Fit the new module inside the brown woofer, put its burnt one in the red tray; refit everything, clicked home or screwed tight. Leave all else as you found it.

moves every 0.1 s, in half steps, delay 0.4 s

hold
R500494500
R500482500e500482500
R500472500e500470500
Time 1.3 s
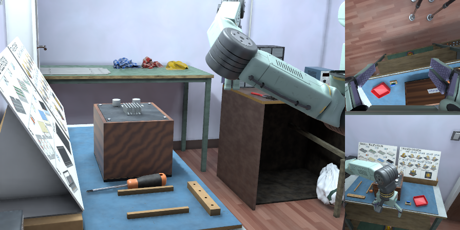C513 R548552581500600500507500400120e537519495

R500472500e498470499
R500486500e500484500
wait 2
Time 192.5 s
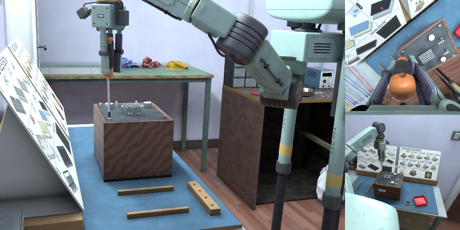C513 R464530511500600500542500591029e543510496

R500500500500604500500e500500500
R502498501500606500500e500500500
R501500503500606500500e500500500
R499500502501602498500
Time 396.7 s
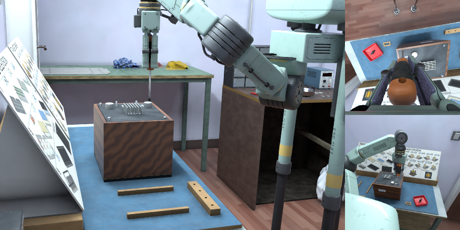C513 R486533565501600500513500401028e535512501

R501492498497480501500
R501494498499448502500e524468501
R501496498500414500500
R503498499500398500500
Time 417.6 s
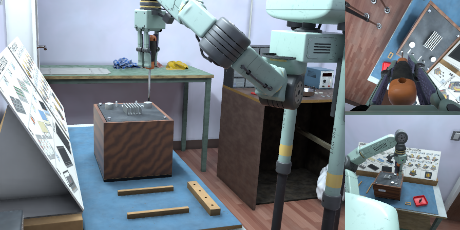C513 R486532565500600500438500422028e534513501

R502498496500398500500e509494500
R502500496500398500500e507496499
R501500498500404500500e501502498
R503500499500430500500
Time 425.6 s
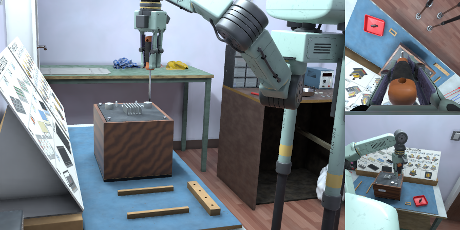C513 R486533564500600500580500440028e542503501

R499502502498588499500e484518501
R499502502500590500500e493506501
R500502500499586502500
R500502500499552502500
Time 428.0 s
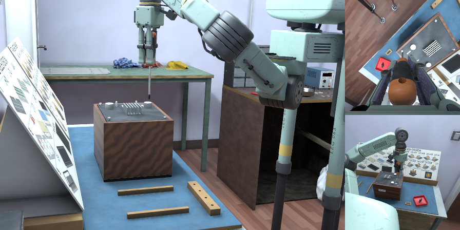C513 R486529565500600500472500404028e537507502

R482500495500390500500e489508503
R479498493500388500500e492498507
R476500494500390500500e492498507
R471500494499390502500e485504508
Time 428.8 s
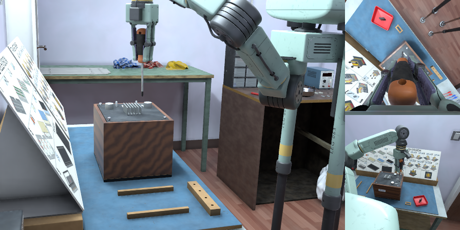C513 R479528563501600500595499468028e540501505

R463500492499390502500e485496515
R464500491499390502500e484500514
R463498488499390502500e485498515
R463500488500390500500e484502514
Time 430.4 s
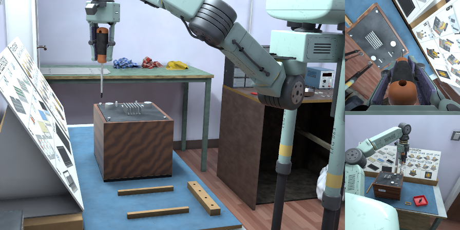C513 R452528555499600500402499520028e527501517

R498500499500476500500
hold
hold
R500482500e497500505
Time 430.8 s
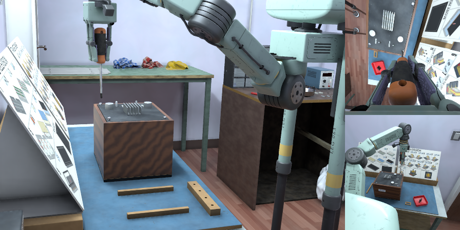C513 R450528554500600500417500444028e527500519

R505466496500502500500e495500506
R522472480500514500500
R541490460500526500500
R559498438500538500500
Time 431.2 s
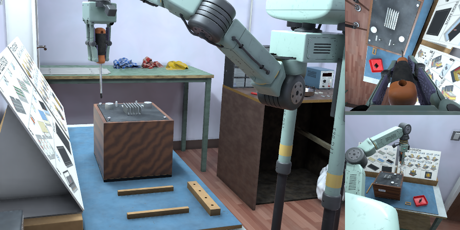C513 R450527554500600500418500443028e527499520

R571500428500548500500
R578504423501552498500
R579506421499554497500
R578508419499554497500e567534436
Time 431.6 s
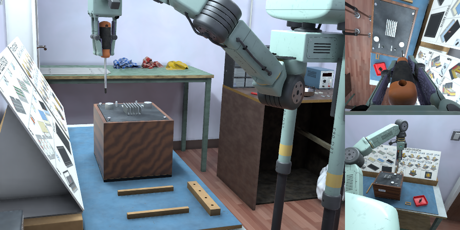C513 R456523548499600500411499454028e530499516

R577510421499552497500e569534441
R580516420501552498500e579528446
R579518421501554498500e586520455
R576522422499554497500e587522462
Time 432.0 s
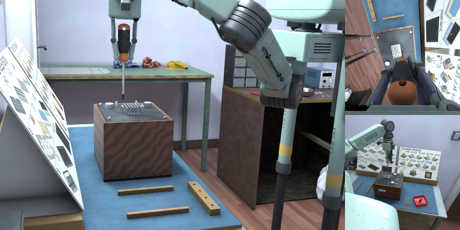C513 R474524530499600500400499495028e548504497

R575528424499552497500e585526467
R574536426501552498500e585534470
R572542427500552500500e591528477
R567550431500552500500e593514490
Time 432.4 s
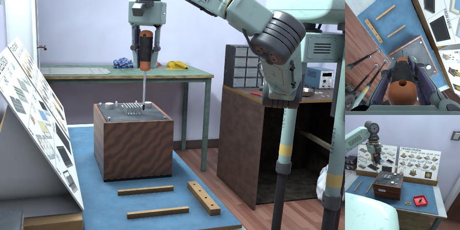C513 R488528515499600500404499529028e562508488

R564562436498554499500e598502501
R555574445498552499500e586516499
R546584454500552500500e569528497
R531588466501550498500e552532495
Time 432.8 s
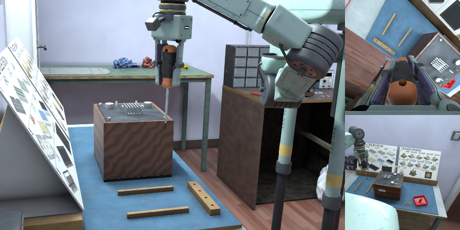C513 R504536499499600500422499563028e580515481

R519586481500544500500e535538493
R509568491500530500500e522522498
R502544496500516500500e513496505
R500518500500508500500e506488505
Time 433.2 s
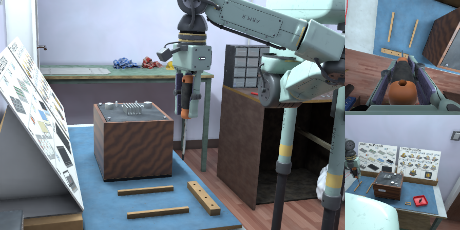C513 R515553487500600500452499588028e599519480

hold
R500500500
hold
R502500501
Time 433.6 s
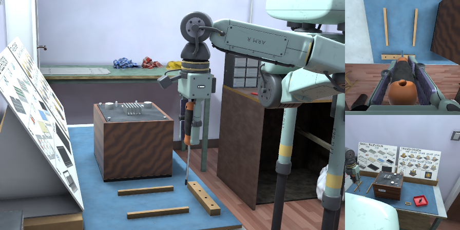C513 R516566485500600500470500595028e604523480

R515502506500500496500
R529504508501500494500
R533506510502500492500
R528508510502500492500
R517510506
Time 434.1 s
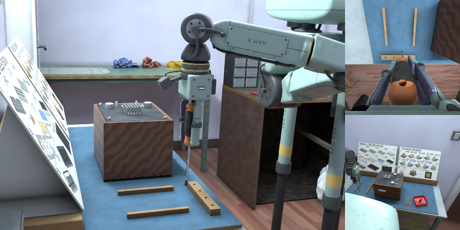C513 R517566486500600501471500596028e605522480

R506510501
R500514500
R500520500
R500516500
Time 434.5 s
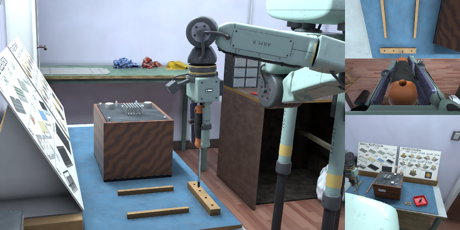C513 R523568488506600501471500596028e608522481

hold
hold
hold
R500506500
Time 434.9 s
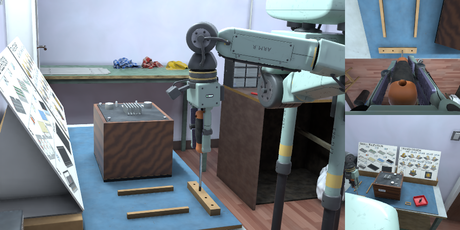C513 R523571488506600502471500596028e609523481

R500512500
R500510500
hold
hold
R498500499500500500511
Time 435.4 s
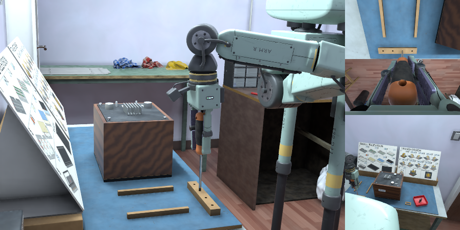C513 R523572488506600502471500596028e609524481

hold
R500500500
hold
hold
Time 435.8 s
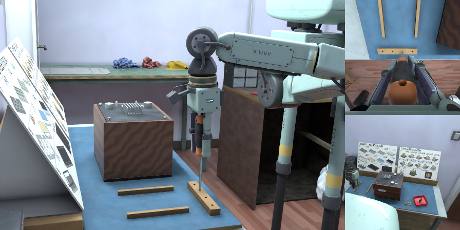C513 R523573488506600502471500596028e609525480

R498494499497500505500
R499490497496500512500
R501492498497500510500
hold
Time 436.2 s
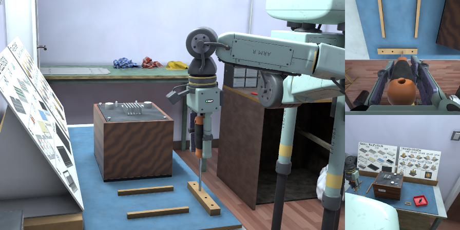C513 R523573488506600502471500596040e609525480

hold
hold
R500500500500500500460
hold
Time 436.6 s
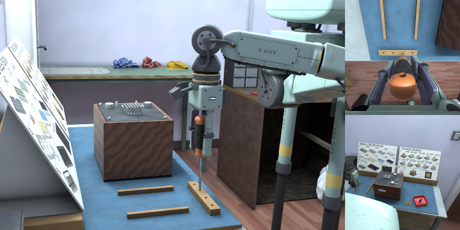C513 R523572487500600500471500596040e612525481

hold
hold
hold
hold
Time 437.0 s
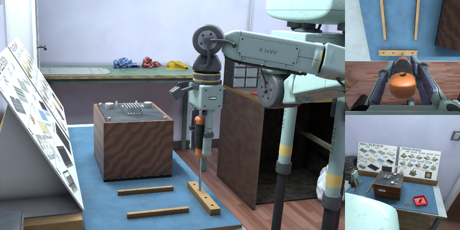C513 R523572487500600500471500596032e612525481

hold
hold
hold
hold
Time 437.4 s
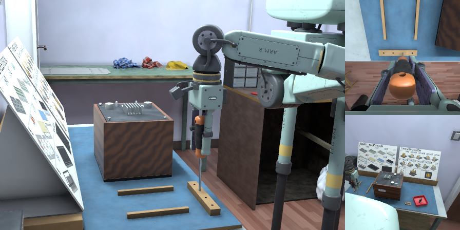C513 R523572487500600500471500596029e612525481

R500478500
R500454500
R500442500
R499448502
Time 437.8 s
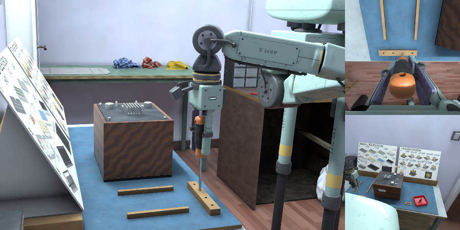C513 R523572487500600500471500596029e612525481

R499468502
R500488500
hold
hold
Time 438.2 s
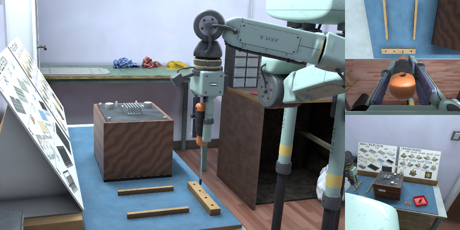C513 R523563487500600500471500596029e611522482

R497478501500488500500
R494452503500476500500
R478428511500464500500e469464507
R462418521500456500500e441482492
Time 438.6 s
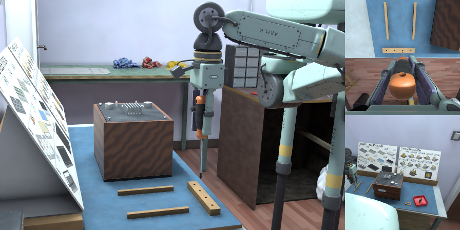C513 R523560487500600500471500596029e611520483

R441418531500448500500e415490485
R429430538500448500500e404486491
R420440546500448500500e396480500
R415450551498446499500e400470511
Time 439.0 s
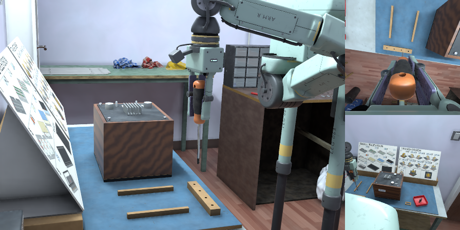C513 R520549489500600500452500588029e608515484

R411460555498446499500e408458525
R410468557499448502500
R413472559499448502500
R413476563499446502500e414470539
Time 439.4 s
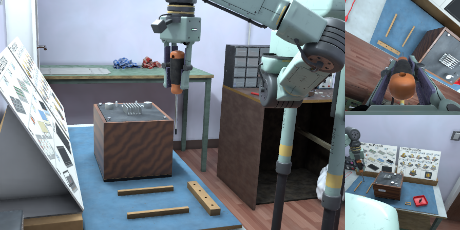C513 R505534498500600500423500563029e588511483

R414482566499448502500e412488535
R415486573499446502500e413490543
R419488578499446502500e414490548
R425490580499448502500e418498550
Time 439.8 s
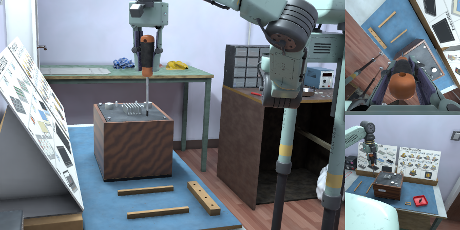C513 R486527510501600500404501529029e569501490

R430494583499448502500e421502552
R435498586499448502500e427504554
R441502589499448502500e432504557
R444506586501450503500e439506556
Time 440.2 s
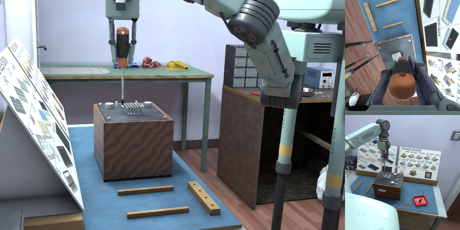C513 R469524527501600500401501490029e550498500

R460516565501460503500
R473522543499472502500
R487516520500484500500
hold
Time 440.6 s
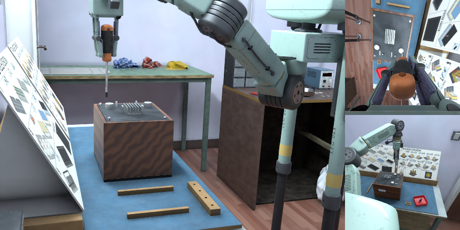C513 R455524546501600499412500453029e533499513

hold
hold
R500508500500484500500
R500516500500472500500
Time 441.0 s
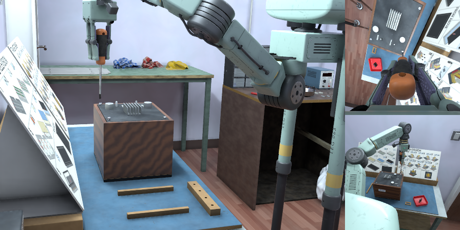C513 R450527554500600499422500438029e526500520

R501520498500478500500
R500516500500500500500
R500510500500544500500
R500502500500588500500
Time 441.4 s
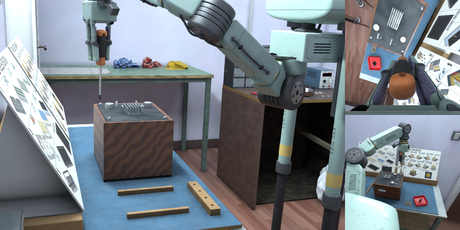C513 R450528554500600500427500432029e527500519

R500502500500608500500
R500502500500612500500
R501502498502614501500
R501502498502612501500
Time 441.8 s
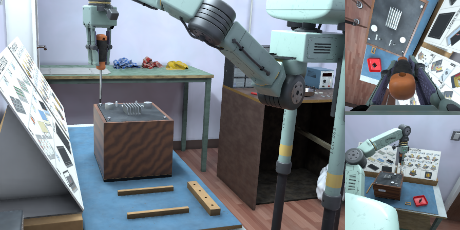C513 R451531554500600499417500444029e527501518

R501502498500612500500
R500502500500610500500
R500502500500612500500
R501502498500614500500
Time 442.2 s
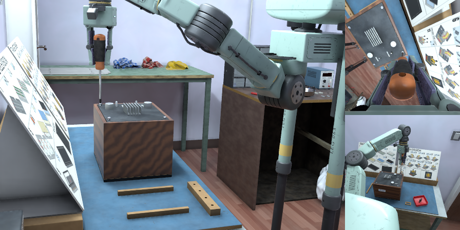C513 R451531554500600500403500524029e525505516

R501502498500612500500
R499502497501612498500e496510498
R499502497501612498500
R499502497501612498500e500500500
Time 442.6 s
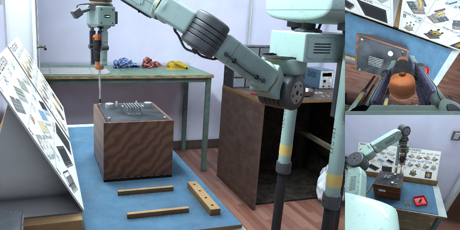C513 R451531554499600499451500587029e523509515

R500502500500612500500
R500502500500614500500e499498502
R498502499498612499500e500496504
R498502499498610499500e500496504
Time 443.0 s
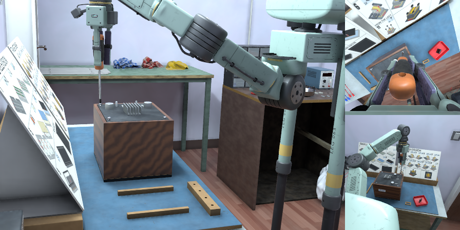C513 R451531553499600500530500595029e522511515

R498502499498612499500e499498502
R498502499498612499500e499498502
R498502499498612499500e498498504
R498502499498610499500e500498504
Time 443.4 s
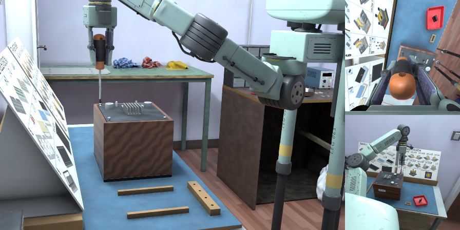C513 R451531553500600501591500541029e522511515

R500502500498614499500
R500502500499614502500e497498501
R499502502499614502500e502496501
R497502501498612499500e500496504
